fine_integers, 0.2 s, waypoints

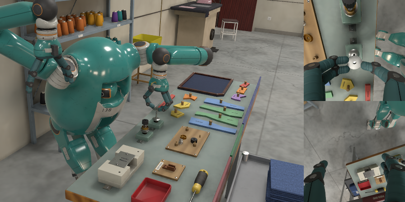R 285 -419 1126, 0 0 -100, 0 100 0, 126, tips 0 -75 146, 12 74 147, -12 74 147. L 376 32 927, 0 -1 -100, -98 -18 0, 24, tips 0 22 130, 12 -19 130, -12 -17 130. Base. Camera 1158 -962 1495, -58 71 -39, 76 65 6
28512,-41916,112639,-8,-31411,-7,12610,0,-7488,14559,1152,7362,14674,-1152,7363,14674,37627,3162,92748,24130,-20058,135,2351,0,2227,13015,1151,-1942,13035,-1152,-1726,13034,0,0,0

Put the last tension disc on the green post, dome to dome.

28509,-41918,112641,-9,-31410,-4,12610,0,-7487,14559,1151,7361,14675,-1152,7361,14675,37707,3100,92548,24137,-20064,146,888,0,1841,12860,1151,-1654,12934,-1152,-1441,12923,-5,14,0
